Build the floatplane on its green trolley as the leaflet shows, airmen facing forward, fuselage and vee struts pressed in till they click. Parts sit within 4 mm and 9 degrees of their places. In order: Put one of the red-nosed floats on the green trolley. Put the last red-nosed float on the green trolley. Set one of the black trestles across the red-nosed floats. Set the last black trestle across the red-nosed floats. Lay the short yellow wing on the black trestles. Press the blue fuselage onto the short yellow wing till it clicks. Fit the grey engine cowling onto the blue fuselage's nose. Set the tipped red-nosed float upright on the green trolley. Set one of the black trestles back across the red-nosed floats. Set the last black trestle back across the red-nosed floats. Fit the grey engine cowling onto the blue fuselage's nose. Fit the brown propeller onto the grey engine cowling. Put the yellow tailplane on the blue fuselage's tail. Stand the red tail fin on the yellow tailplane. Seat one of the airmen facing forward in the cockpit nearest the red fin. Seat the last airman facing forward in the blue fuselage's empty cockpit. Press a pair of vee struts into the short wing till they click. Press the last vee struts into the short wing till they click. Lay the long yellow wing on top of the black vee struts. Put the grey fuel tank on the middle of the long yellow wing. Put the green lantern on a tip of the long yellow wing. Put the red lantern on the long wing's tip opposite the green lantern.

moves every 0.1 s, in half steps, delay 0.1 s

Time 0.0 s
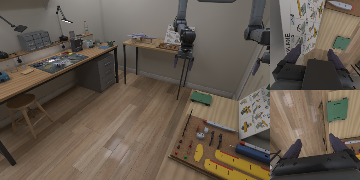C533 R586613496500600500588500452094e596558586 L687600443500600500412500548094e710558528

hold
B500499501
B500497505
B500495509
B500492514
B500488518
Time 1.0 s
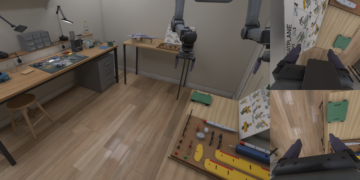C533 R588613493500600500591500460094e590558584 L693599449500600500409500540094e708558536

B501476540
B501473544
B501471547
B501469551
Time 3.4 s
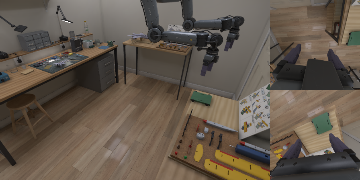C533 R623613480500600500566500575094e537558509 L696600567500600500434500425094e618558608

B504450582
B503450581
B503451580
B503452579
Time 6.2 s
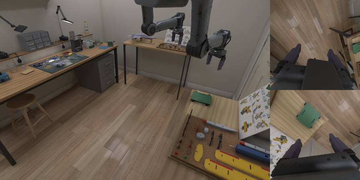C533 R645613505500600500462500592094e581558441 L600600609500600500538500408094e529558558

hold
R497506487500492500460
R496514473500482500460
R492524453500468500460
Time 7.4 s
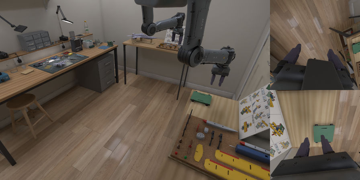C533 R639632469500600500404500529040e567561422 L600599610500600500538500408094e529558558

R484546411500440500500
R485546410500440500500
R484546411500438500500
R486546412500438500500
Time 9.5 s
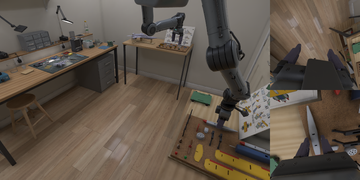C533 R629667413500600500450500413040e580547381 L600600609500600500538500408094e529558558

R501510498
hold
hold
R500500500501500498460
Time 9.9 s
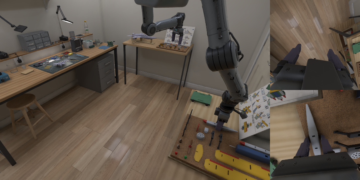C533 R629670413500600500450500413040e581548383 L600600610500600500538500408094e529558558

hold
hold
hold
hold
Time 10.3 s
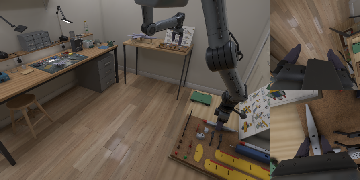C533 R629670413501600500450500413038e580548383 L600600610500600500538500408094e529558558

hold
hold
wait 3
R499484502
R500468509
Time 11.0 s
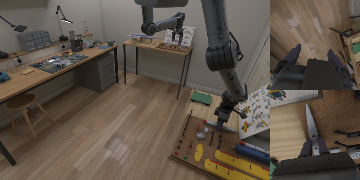C533 R629670413501600500450500413025e580548383 L600600609500600500538500408094e529558558

R504470536e492504503
R507482566
R509490592
R509496601499500502500
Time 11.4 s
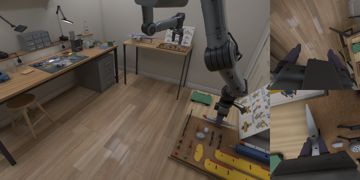C533 R630664420501600500450501413025e579548383 L600600609500600500538500408094e529558558

R511498606
R510500608
R511500606
R512498605
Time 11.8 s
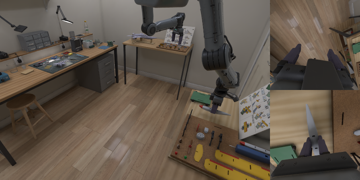C533 R632664444500600500450500413025e583554396 L600600610500600500538500408094e529558558

R512498605e518514576
R511500606
R510500608
R512498605
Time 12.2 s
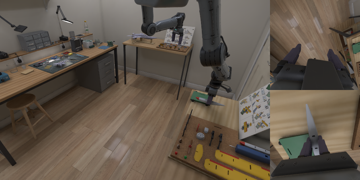C533 R635664467500600500450500413025e588557413 L600600609500600500538500408094e529558558

R510498604
R509498601
R509502583
R508508560498498499500
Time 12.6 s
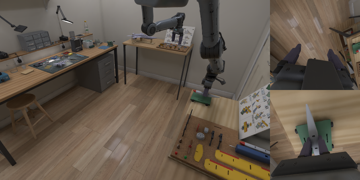C533 R637663491500600500450500413025e595555434 L600600610500600500538500408094e529558558

R503514533
R502514514
R499508502
hold
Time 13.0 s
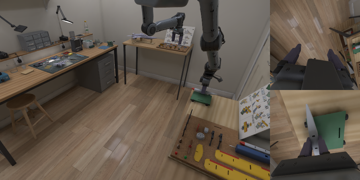C533 R638666500500600499451499413025e599551447 L600599610500600500538500408094e529558558

hold
hold
R500504500
R500508500
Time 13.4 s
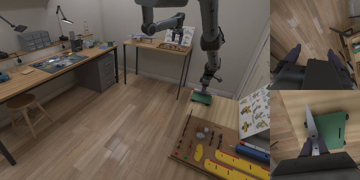C533 R638666499500600499451499413025e599551447 L600600609500600500538500408094e529558558

R500508500
R500510500
R500512500
R500512500499500502500
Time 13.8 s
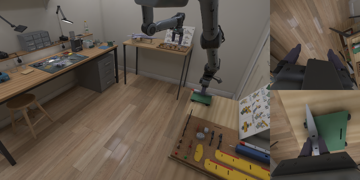C533 R638668500500600499451499413025e600549450 L600600610500600500538500408094e529558558

hold
hold
hold
hold
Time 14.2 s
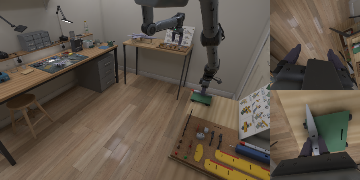C533 R638669500499600499451499413025e601547454 L600600609500600500538500408094e529558558

R498502499500500500515
hold
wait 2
R500500500
hold
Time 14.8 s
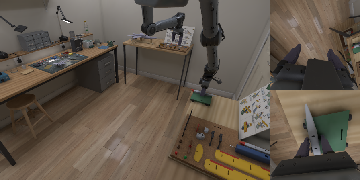C533 R638670499499600499451498413040e601547454 L600600609500600500538500408094e529558558

hold
hold
R500480500
R501458498
R503442477499500497500
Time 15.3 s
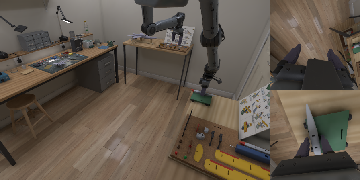C533 R638668500499600499451499413040e600549451 L600599610500600500538500408094e529558558

R506430461
R511432434498500495500
R516438414496500491500
R516446403493500492500
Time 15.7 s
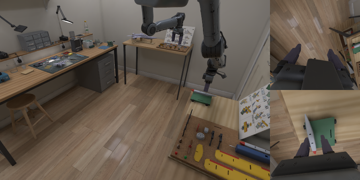C533 R640654492503600498451500413040e595555429 L600599610500600500538500408094e529558558

R517448399494502490500
R520450398494502490500
R518452397496500491500e466494425
R518452397496500491500e465492428
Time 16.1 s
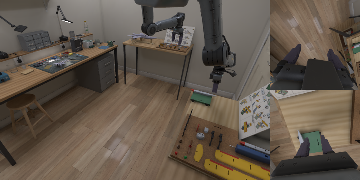C533 R643642470510599494450499413040e589556409 L600600609500600500538500408094e529558558

R517454396494500490500e470486431
R519456395494500490500
R519458395494500490500
R517462396494500490500
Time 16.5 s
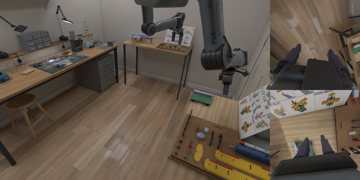C533 R647631447517598490450500413040e581553393 L600599610500600500538500408094e529558558

R517464396494500490500
R518466393494500490500e484458429
R521470392494500490500e487450428
R518478393494502490500e492440427
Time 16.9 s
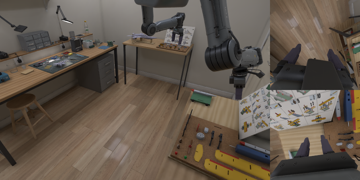C533 R651622421526595485450500413040e577541373 L600600609500600500538500408094e529558558

R518484393494500490500e495432426
R519500391495500488500e498430432
R518516393495500488500
R516538403494500490500
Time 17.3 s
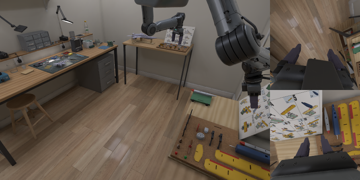C533 R656621396533592481450500413040e577527358 L600600609500600500538500408094e529558558

R515560413494500490500
R511580429
R507592445498500495500
R505600464498500495500
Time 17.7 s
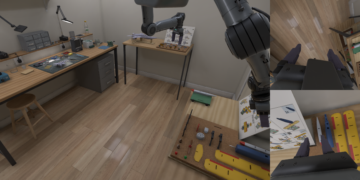C533 R658633380538590478450500413040e578525357 L600600609500600500538500408094e529558558

R501606480497500496500
R502596492
R500576500
R499550502
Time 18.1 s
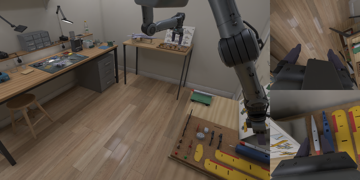C533 R659654373541588477450500413040e581537368 L600599610500600500538500408094e529558558

R498528504
R499514502
hold
hold
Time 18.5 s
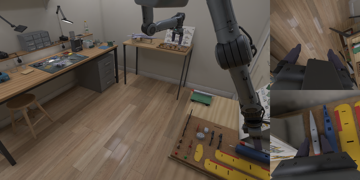C533 R659662373541588477450500413040e583541374 L600600610500600500538500408094e529558558

hold
R500516500
R500532500
R501530503
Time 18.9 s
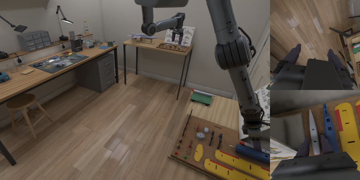C533 R659664373540588477450500413040e584542375 L600600609500600500538500408094e529558558

R500520500
R500510500
hold
R500500500
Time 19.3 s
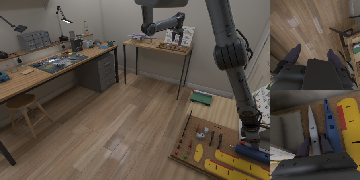C533 R659668374541588477450500413040e586545380 L600600610500600500538500408094e529558558

R500500500500500500461
hold
R500500500
hold
hold
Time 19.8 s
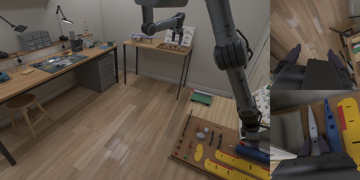C533 R659668374541588477450500413026e586545380 L600600610500600500538500408094e529558558

hold
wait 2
R498482499
R495462502e476480463
R477442511
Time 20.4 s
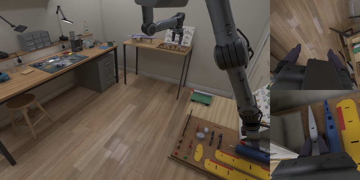C533 R659665374541588477450500413025e585544379 L600599610500600500538500408094e529558558

R454434524
R434446534
R418462543
R409476551
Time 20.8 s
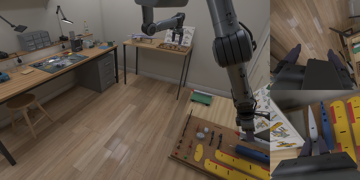C533 R645652381540588477450500413025e573534364 L600600609500600500538500408094e529558558

R409484552
R410490558
R415490562e465504503
R420492569
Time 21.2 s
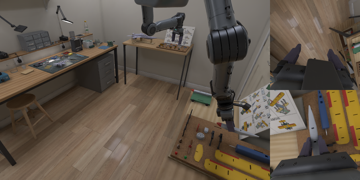C533 R628649392541588477450500413025e567532361 L600600609500600500538500408094e529558558

R425494577
R438494583
R446496589
R458500597
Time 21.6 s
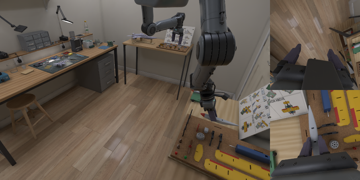C533 R612647409540588477450500413025e562536365 L600600609500600500538500408094e529558558

R471500602
R485502605e499554573
R495506603e501552581
R508508605
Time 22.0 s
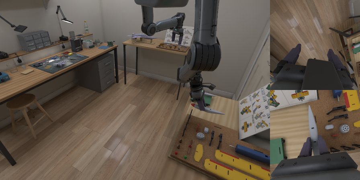C533 R607648432540589477450500413025e561547379 L600600609500600500538500408094e529558558

R519508604
R526510603
R530512600
R538512598
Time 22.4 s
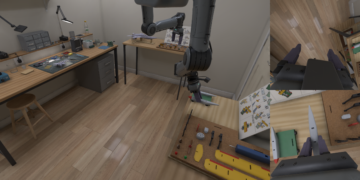C533 R612650458541588477450500413025e566558404 L600600609500600500538500408094e529558558

R542516595502498501500
R543528589
R538538580
R527544558
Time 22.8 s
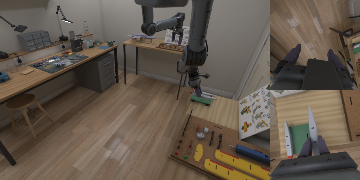C533 R620655475541589477451500413025e570560420 L600600609500600500538500408094e529558558

R513546531
R504536511
R501520503
R502508501
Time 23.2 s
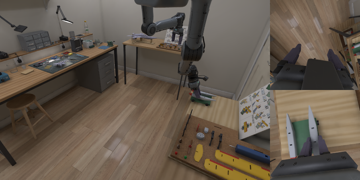C533 R623664482541589478451501413025e572560434 L600600610500600500538500408094e529558558

R500502500
hold
hold
R500504500501500498500
R500508500
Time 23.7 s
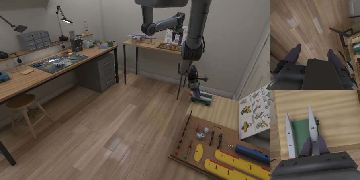C533 R623664482541589478451501413025e572560435 L600600610500600500538500408094e529558558

R500508500
R500508500
R500510500
R500512500
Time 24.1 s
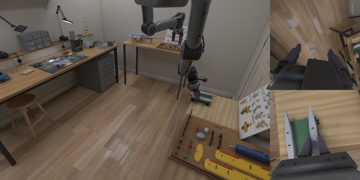C533 R623666482541588478451501413025e572560436 L600600609500600500538500408094e529558558

hold
R498502499
hold
hold
R498502499500500500515
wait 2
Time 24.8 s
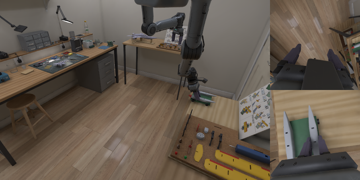C533 R623668482542588478451502413025e572559438 L600600610500600500538500408094e529558558

hold
hold
hold
hold
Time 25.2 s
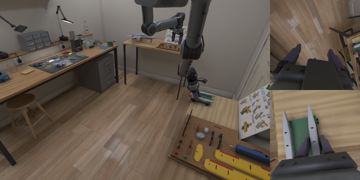C533 R623668482541588478451502413040e572559438 L600600609500600500538500408094e529558558

hold
R493482505
R486464506
R477456493504508500500
R474458471511516501482
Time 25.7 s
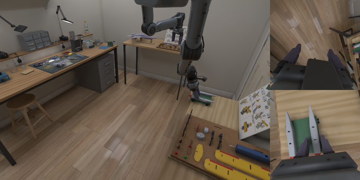C533 R621663483541589479450502413040e570560432 L600599610500600500538500408094e529558558

R479472440516528504500e457504425
R484486411521540504500
R488494395523546503500
R491498390524548505500
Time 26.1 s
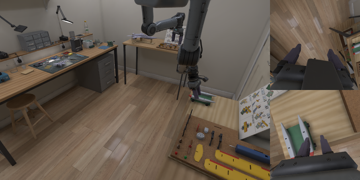C533 R616657468534592482431512429023e559560414 L600600610500600500538500408094e529558558

R491500390524550505500
R491500390521550506500
R490498392521550508500e420474482
R492498391519552507500e424476504
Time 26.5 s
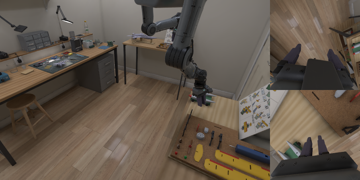C533 R614657447525596487411517458022e546556404 L600600609500600500538500408094e529558558

R491500390516552508500e436482519
R491498390515552510500
R490498387515552510500
R491498390512552511500
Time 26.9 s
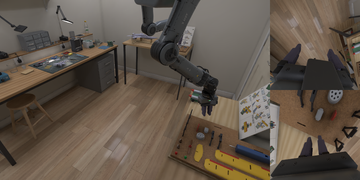C533 R612657422514599492401514499022e532552408 L600600609500600500538500408094e529558558

R489498394510550512500
R491498402510546512500
R491502419506538510500
R495506444504528506500
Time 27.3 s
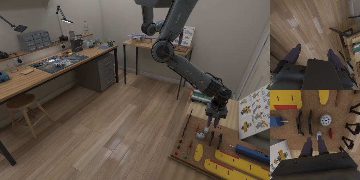C533 R610656397503600499409503541022e535555419 L600600609500600500538500408094e529558558

R497510467503516504500
R498512486501506503500
R500508496
hold
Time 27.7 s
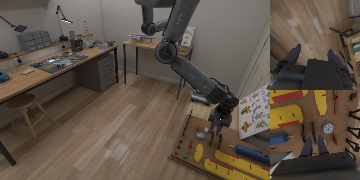C533 R609658391500600500413500550022e538556419 L600600609500600500538500408094e529558558

hold
hold
R501516498e508502502
R500530500
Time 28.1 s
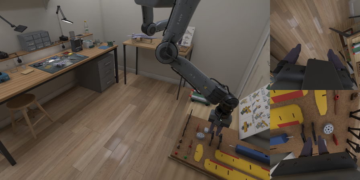C533 R609659391500600500413500550022e539556418 L600600609500600500538500408094e529558558

R502528501
R500518500
R499508502
hold
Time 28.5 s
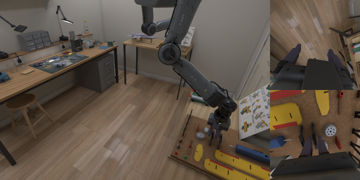C533 R609664391500600500413500550022e541557417 L600600609500600500538500408094e529558558

hold
R501500498500500500478
hold
hold
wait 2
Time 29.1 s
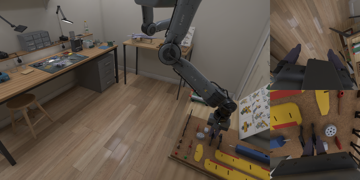C533 R609664391500600500413500550010e542557417 L600600609500600500538500408094e529558558

hold
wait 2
R499482502
R502464505500496500500
R503460521500482500500
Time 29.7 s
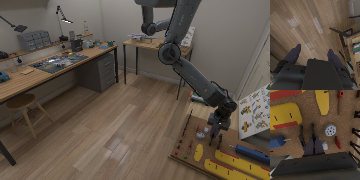C533 R609663391500600500413500550009e541557418 L600600609500600500538500408094e529558558

R507462539500466500500
R510474556500450500500
R512488564500442500500
R512498569500440500500
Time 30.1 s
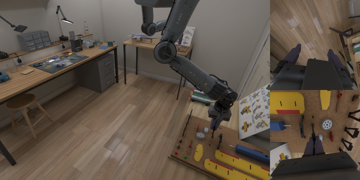C533 R611655399500600500404500527009e536555416 L600600610500600500538500408094e529558558

R514500570502438501500e507498468
R514498570503438499500e515500470
R514498570501438498500e522500466
R513498567500440500500
